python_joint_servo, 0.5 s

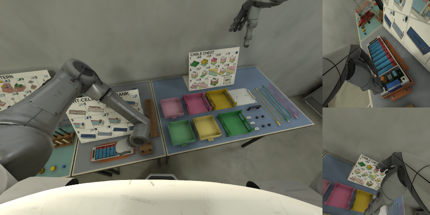R joints 69 72 -35 100 -107 89 -141, 630 -294 554, 0 0 -100, 100 0 0, 104, tips 9 -10 133, 25 112 135, 6 113 135, -11 113 131. L joints 73 27 -123 104 -105 78 24, 329 208 54, 0 0 -100, 24 -97 -1, 0, tips 18 -39 123, 19 -63 124, 7 -47 80, -11 -44 71. Torso joints 878. Base. Camera 128 0 785, 57 1 -82, 1 -100 0
right.servo_j([1.202, 1.258, -0.610, 1.737, -1.870, 1.553, -2.468])
right.gripper.move(0.104)
right.move_thumb(0.009, -0.010, 0.133)
right.move_index(0.025, 0.112, 0.135)
right.move_middle(0.006, 0.113, 0.135)
right.move_ring(-0.011, 0.113, 0.131)
left.servo_j([1.273, 0.468, -2.146, 1.809, -1.828, 1.364, 0.420])
left.gripper.move(0.000)
left.move_thumb(0.018, -0.039, 0.123)
left.move_index(0.019, -0.063, 0.124)
left.move_middle(0.007, -0.047, 0.080)
left.move_ring(-0.011, -0.044, 0.071)
torso.move(0.878)
base.move(0.000, 0.000, 0.000)

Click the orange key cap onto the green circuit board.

right.move_middle(0.007, 0.113, 0.135)
left.servo_j([1.254, 0.458, -2.151, 1.780, -1.837, 1.355, 0.410])
left.move_thumb(0.019, -0.050, 0.120)
left.move_index(0.020, -0.053, 0.121)
left.move_middle(0.007, -0.047, 0.079)
left.move_ring(-0.011, -0.044, 0.070)
